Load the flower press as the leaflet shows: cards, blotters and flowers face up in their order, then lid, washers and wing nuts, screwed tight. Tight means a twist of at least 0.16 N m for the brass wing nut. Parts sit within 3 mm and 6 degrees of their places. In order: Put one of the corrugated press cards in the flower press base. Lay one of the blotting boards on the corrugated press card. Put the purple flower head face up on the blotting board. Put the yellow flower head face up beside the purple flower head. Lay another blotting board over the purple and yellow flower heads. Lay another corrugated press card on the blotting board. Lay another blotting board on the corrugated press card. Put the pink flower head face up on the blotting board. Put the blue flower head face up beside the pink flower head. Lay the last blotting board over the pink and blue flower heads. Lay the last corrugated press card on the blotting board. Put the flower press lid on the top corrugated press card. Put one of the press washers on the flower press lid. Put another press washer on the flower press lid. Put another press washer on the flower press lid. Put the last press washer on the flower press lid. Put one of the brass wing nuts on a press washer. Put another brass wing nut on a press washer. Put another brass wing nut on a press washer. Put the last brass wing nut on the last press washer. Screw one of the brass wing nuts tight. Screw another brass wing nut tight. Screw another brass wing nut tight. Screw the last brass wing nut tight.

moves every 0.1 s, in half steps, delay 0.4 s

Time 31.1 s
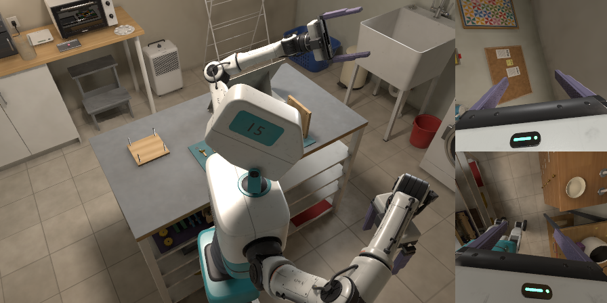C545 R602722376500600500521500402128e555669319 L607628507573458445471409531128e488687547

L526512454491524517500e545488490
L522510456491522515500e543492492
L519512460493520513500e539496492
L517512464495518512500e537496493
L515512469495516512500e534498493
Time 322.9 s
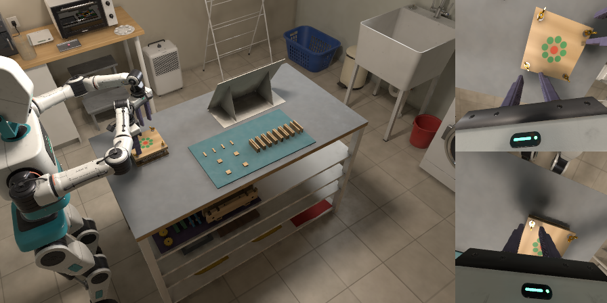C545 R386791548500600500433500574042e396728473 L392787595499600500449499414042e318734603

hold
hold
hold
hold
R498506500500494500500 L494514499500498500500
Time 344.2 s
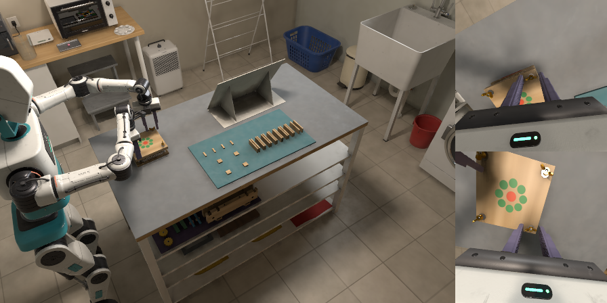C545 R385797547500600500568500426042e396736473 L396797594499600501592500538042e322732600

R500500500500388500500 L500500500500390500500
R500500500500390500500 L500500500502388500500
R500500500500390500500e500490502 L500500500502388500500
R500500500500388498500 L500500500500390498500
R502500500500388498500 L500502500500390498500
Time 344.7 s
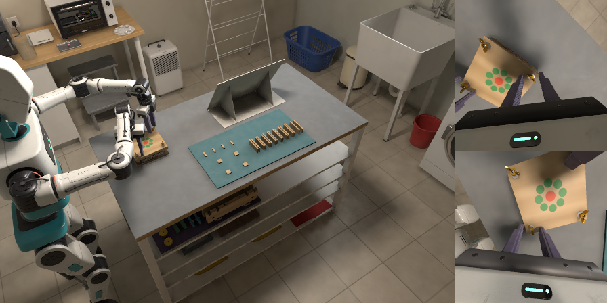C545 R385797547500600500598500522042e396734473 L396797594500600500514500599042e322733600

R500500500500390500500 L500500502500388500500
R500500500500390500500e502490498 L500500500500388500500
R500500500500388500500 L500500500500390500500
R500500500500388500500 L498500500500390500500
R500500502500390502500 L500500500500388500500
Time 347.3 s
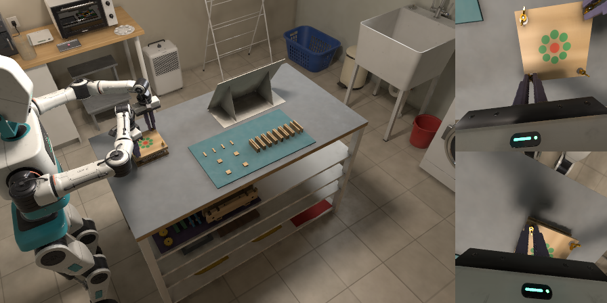C545 R385797547500600500436500577011e396731473 L396797594500600501412500453011e322736600

R498502502500612500500 L500500500500592502500
R498502502500612500500e498502502 L500500500500592502500
R498502502500612500500 L500500500500592500500
R498502502502612500500 L500500500498592500500
R500502502502612500500 L500500500498592500500
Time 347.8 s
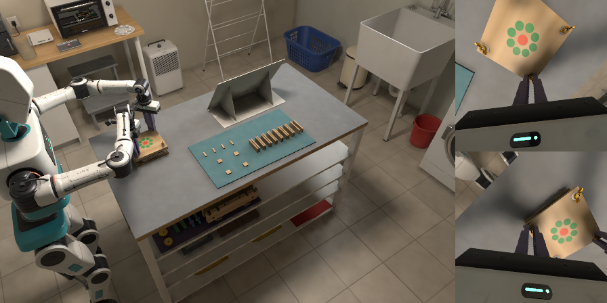C545 R385797547500600500536500593011e396732473 L396798594500600501407500537011e321735600

R500502502500610500500e500502498 L500500500500592500500
R500502504500612500500 L500500500500592500500
R500502504502612500500 L500500500500592500500
R500502504502612500500 L500500500500592500500
R502502504502612500500 L500500500500592502500
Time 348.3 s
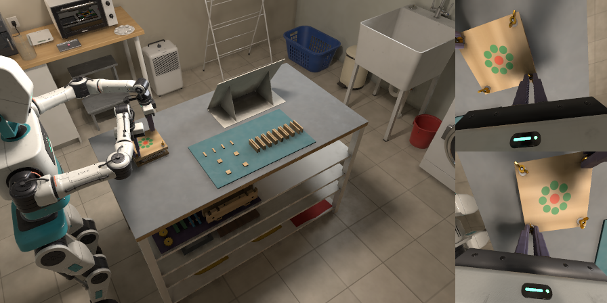C545 R385797547500600499599500515011e396734473 L396798594500600500468500595011e321734600

R502502504500612498500e498506500 L500500500500594502500
R502502502500612498500 L500500500500594500500
R502502502502612498500 L500500500500592500500
R502502502502612500500e500506500 L500500500500592502500
R502502502500612500500 L500500500500592502500
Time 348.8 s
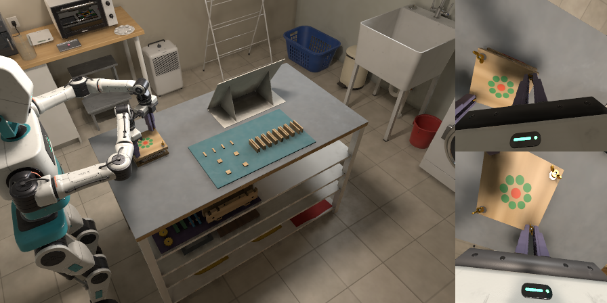C545 R384797547500600499562500422011e396736473 L396798594500600500552500585011e321733600

R502502502500612498500 L500500500500592500500
R502502500500610498500 L500500500500590500500
R502502500500592500500 L500500500500580502500
R502500500500572500500e500504498 L500500500500568502500
R502500500500556498500 L500500500500556500500
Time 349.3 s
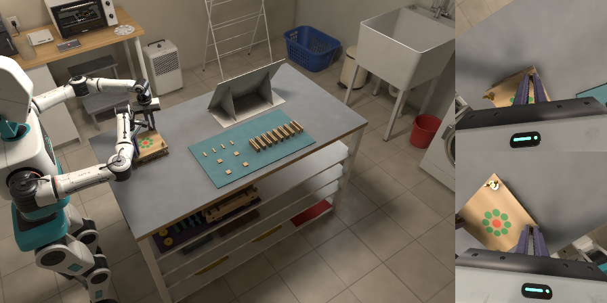C545 R384797547500600500463499407011e395737474 L396798594500600501599500515011e322732600

R502500500500540498500 L500500500500542500500
R502500500500522500500 L500500500500524500500
hold
hold
R502500500500500500531
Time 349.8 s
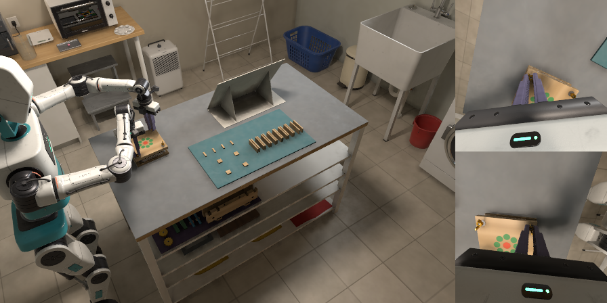C545 R384797548500600500411500455011e395740474 L396798594500600500588500453011e321732600

hold
hold
hold
hold
hold
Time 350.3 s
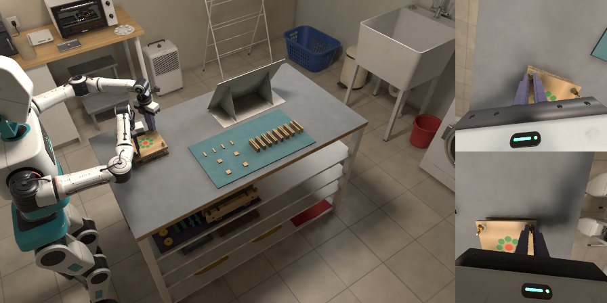C545 R385797548500600500408500461012e395740474 L396798594500600500586500448012e321732600

R498500500500492500500
R500500500500456500500
R500500500500418500500
R500500500500400500500e504486498
R500500500500398500500
R500500500500398500500
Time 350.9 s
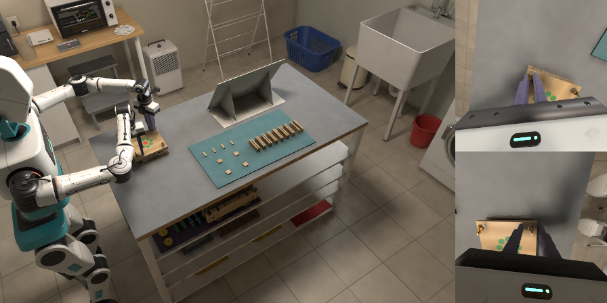C545 R385798547500600500409500459042e395740474 L396798594500600500586500448012e321732601

R500500500500396500500
R500500500500396500500
R500500500500398500500e502488500
R500500500500398500500
R500500500500396500500
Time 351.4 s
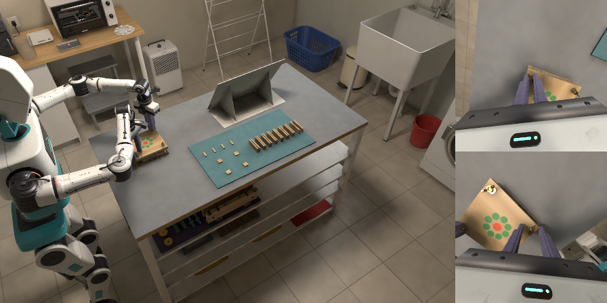C545 R385798547500600500474500404042e395738474 L396798594500600500586500448012e321732600

R500500500500396500500
R500500500500398500500e502488500
R500500500500398500500
R500500500500404500460
R500500500500440500460
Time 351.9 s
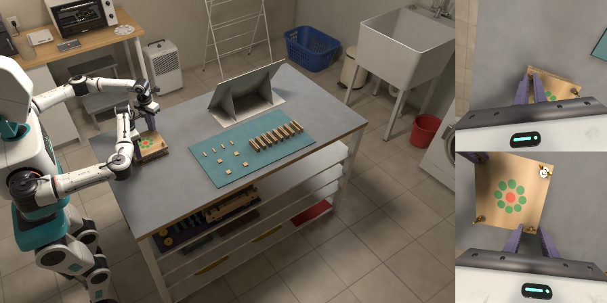C545 R385798547500600500565500424042e396736473 L396798594500600500586500448012e321732600

R500500500500478500460
hold
R500500500500500500472
hold
R502500500500508500500
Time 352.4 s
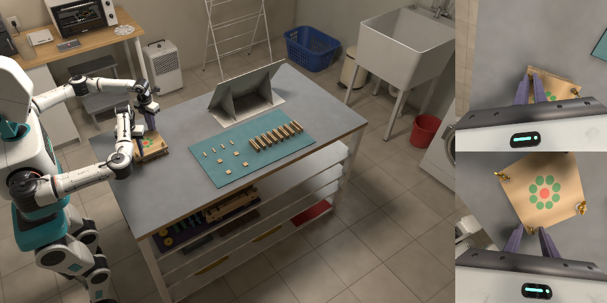C545 R385798547500600500600500497042e396734473 L396798594500600500586500448012e321732600

R502500500500540500500
R502500500500574500500
R500500500500590500500e500500500
R500500500500592500500
R500500500500592500500
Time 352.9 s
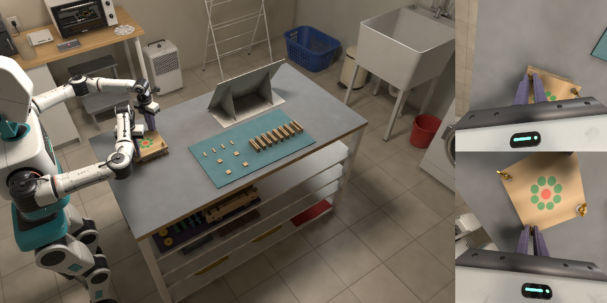C545 R385798548500600500600500497011e396734473 L396798594500600500586500448012e321732600

R500500500500590500500
R500500500500580500500
R500500500500568500500
R500500500500556500500e500500500
R500500500500544500500
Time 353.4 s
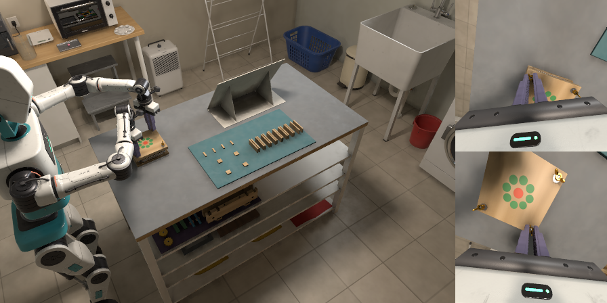C545 R385798547500600500569500427011e396735473 L396798594500600500586500448012e321732601

R502500500500526500500
hold
hold
R502500500500502500500 L498500500500498500500
R502500500500498500528 L500500500500496500530
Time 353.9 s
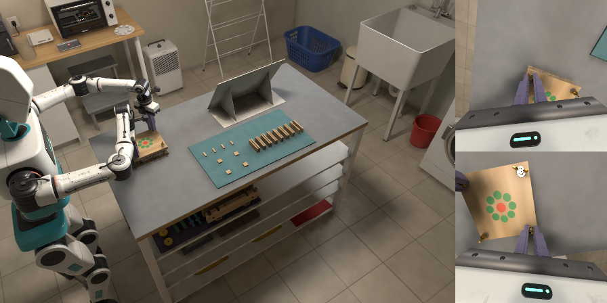C545 R384798548500600500519500402014e395737474 L397798594500600500585500448012e322732600

R502500500500498500500
hold
hold
hold
hold
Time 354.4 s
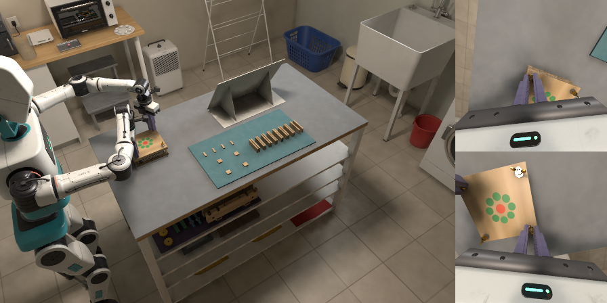C545 R384798548500600500518500402014e395737474 L397798594501600500586500449011e321732600

R498498500 L500498500
R498484500 L500484500
R498466500 L500466500
R500452500 L500452500
R500448500 L500448498
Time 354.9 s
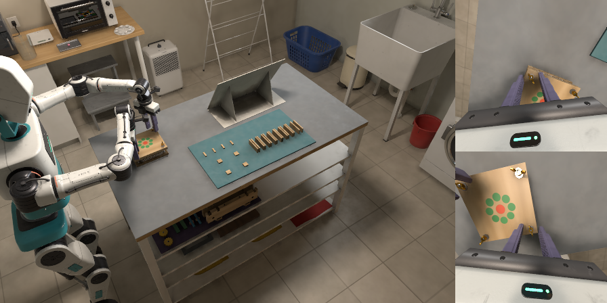C545 R385798548500600500518500402042e395737474 L397798594500600500586500449041e322732600

R500456500 L500456498
R500468502 L502468500
R500484500 L500484502
L500494500
R500500500
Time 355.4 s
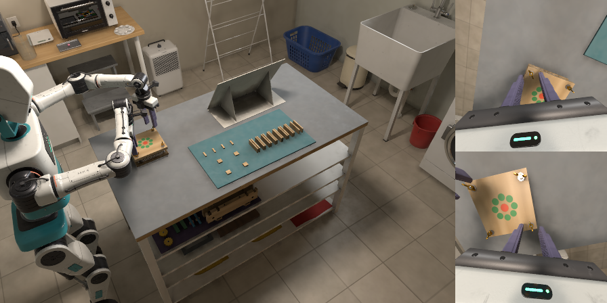C545 R384788548500600500518500402042e396732474 L397788594501600500586500449041e322727601

L500500500
B500500501
B500500509
B500500524
R498500502 L498500502 B500500542
L496500504 B500500555
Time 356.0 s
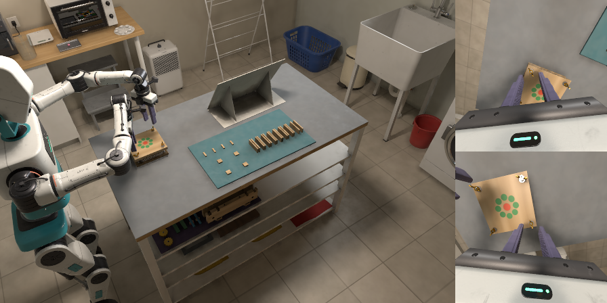C545 R384784548500600500518500402042e395730475 L397784594500600500586500449041e322725600

B500500563
B500500565
R500500500 B500500562
B500500553
B500500540
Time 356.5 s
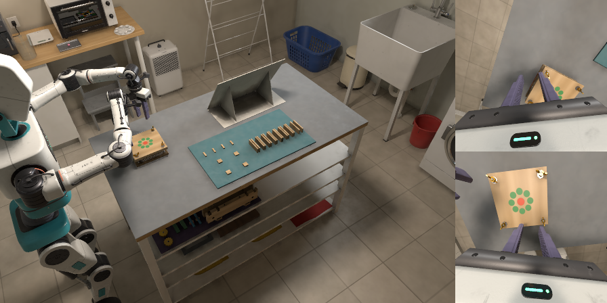C545 R376784558500600500529500404042e395730487 L383784605500600501591500459041e308725603

B500500524
R502500498 L502500498
L504500498
hold
hold
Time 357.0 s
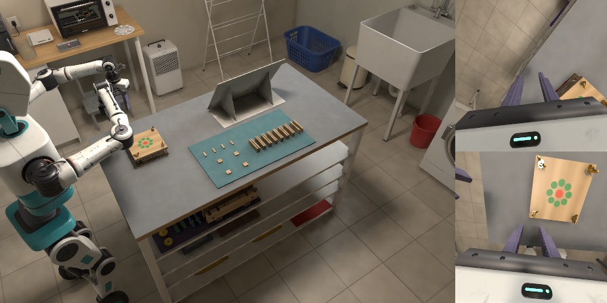C545 R358784575500600499548500413042e392730510 L355784623501600500598500479041e282725605

R500500500
hold
hold
R500478500500498500500
R504460500500492500500e502466500
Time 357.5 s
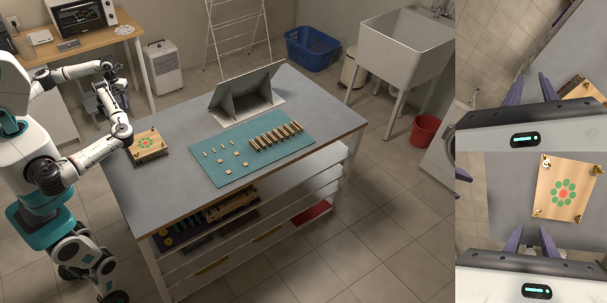C545 R357784576500600500550500413042e392730511 L353784623500600500598500481041e281725604

R512468497500476500500e507460493 Le500498500
R524490494500456500500e513480489 L500498500
R532504493500436500500e519498482 L502480500500498500500
R541506492500422500500e519504484 L502460498500494500500
R547506492500408500500e520502480 L503466490500476500500
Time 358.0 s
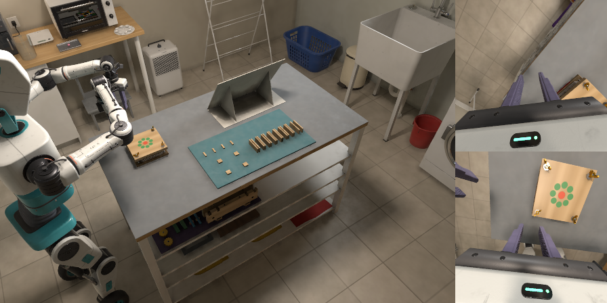C545 R358779576500600500554500416042e392727511 L353784623500600500598500481041e281725604

R551510489500396500500e524504476 L504490482500456500500
R555510489500390500500e524504476 L506504475500438500500
R555510489500390500500e522504476 L507506471500422500500
R555510489500390498500e518504480 L509508465498408500500
R555508491500390498500e518502478 L513508461498398500500
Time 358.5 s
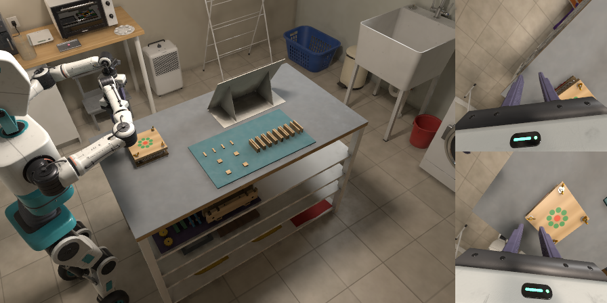C545 R368780574500600500596500471042e397725506 L354778622500600501600500494041e281723604

R555508491500390500500e518500476 L512508459500394500500
R555510489500388500500e516500480 L512510457500392498500
R555510489500388500500e516500478 L512510459500390498500
R553510489500390500500e514500479 L511508461498390500500
R555510489502390500500 L512508459498390500500
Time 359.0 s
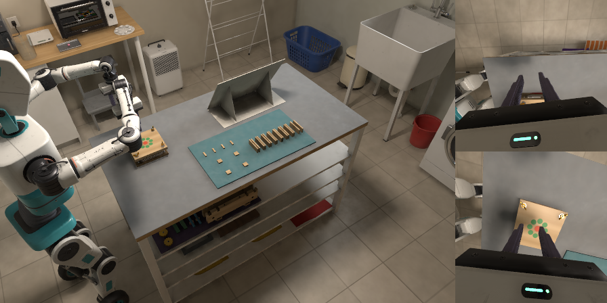C545 R383782571500600500574500568042e403726500 L356780613500600500573500569041e282724604

R555508489502390500500 L512508457500390500500
R553508489502392498500 L512508459500390500500
R551510491500396498500 L510510459500390500500
R545508492500406500500 L510510459500390500500
R539508492500418500500e507494489 L512508459500390500500
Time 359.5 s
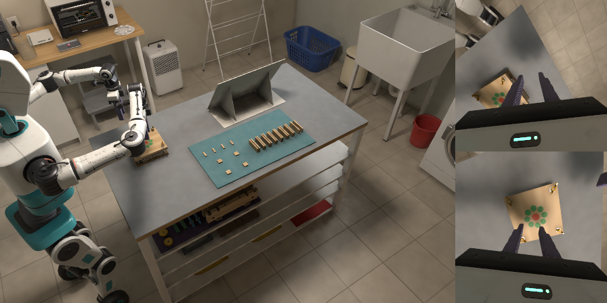C545 R398785568499600500479500598042e407726494 L360782601500600500479500598041e285726603

R534506493500434500500 L512508459500390500500
R526504496500450500500 L512508459500392498500
R514512497502468500500 L511508461500394498500
R506522499502484498500 L511508461498396500500
R502516500 L511508465498408500500
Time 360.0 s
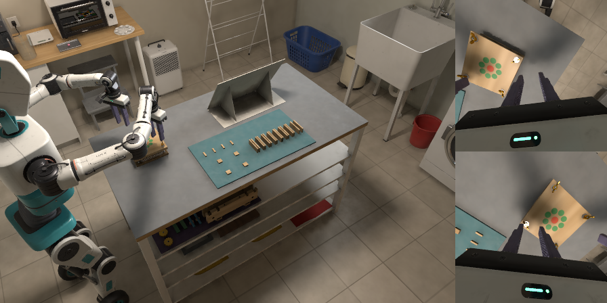C545 R411787565500600500411500546042e409727491 L363785590500600500405500532041e289729601

R500506500 L509506471500420500500
L506506475500436500500
L504506482500450500500
L503514490498470500500
L501522494498486500500
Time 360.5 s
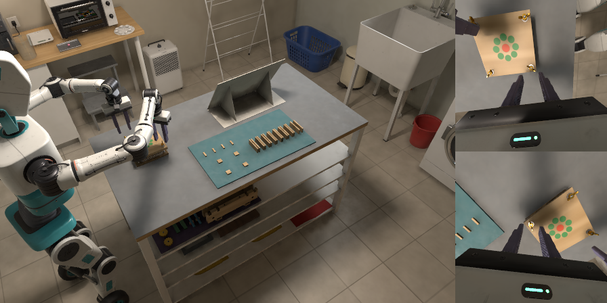C545 R414790565500600500404500527042e409728490 L366787580500600500418500443041e293731598

L500516498
hold
hold
hold
hold
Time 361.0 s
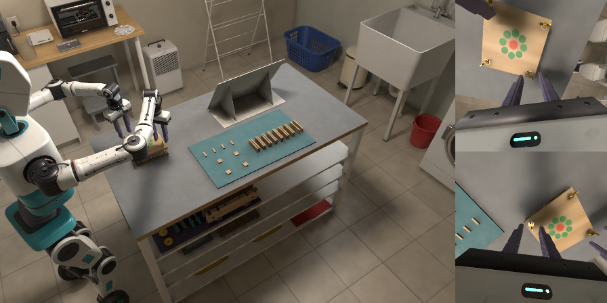C545 R414791565500600500404500527042e410728490 L367790576500600500441500419041e295734597

R500506498500494500500 L500506502500494500500
R500512498498488500500 L502512504502488500500
R500518498498488500500 L502520504502488500500
R500522498500492500500 L500522502500492500500
R502522498 L500522500
R500520500500498500460 L500518500500498500460
R500512500500500502460 L500512500500500500460
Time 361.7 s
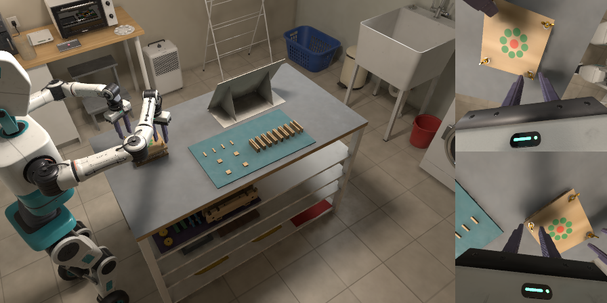C545 R413792565500600500403500523042e409729490 L367792577500600500445500417041e295734597

R500504500500500500460 L500504502500500500460
R500498500500500500500 L500500500
R500498500500500500481 L500500500500500500466
hold
R500498500500508500500 L500500500500508500500
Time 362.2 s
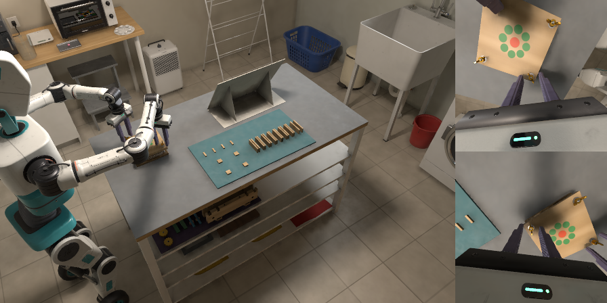C545 R413797564500600500402500519041e409731490 L367797577500600500448500415041e295737596

R500498500500546500500 L500500500500546500500
R500498500500588500500 L500500500500588500500
R500498500500608500500e500500500 L500500500500608500500
R500498500500610500500 L500500500500610500500
R500498500500610500500 L500500500500610500500
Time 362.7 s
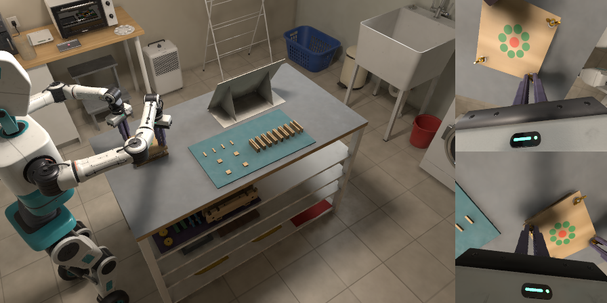C545 R413797564500600500402500521011e409731490 L367797577500600500446500416011e295737596

R500498500500612500500e500500502 L500500500500612500500
R500498500500612500500 L500500500500612500500
R500498502500612500500 L498500500500612500500
R500498500500612500500e500500502 L498500500500612500500
R500500500500610498500 L498500500500610500500
